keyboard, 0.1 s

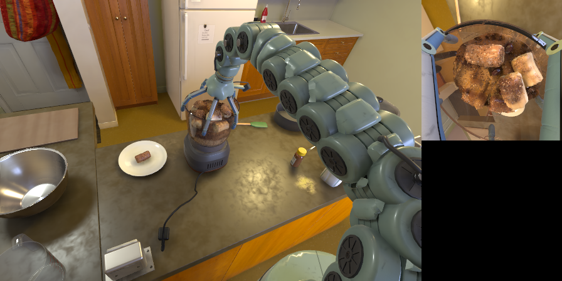R 47 492 652, -12 95 28, -76 10 -65, 182, tips 0 -106 182, 98 -32 184, 60 83 184, -65 89 181, -109 -36 180. Camera 755, 7 70 71, 100 -10 0

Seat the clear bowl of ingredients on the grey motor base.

> f5 w1 thumb 0 -11 -2 index 16 -4 0 middle 9 13 0 ring -10 15 0 little -19 -6 0
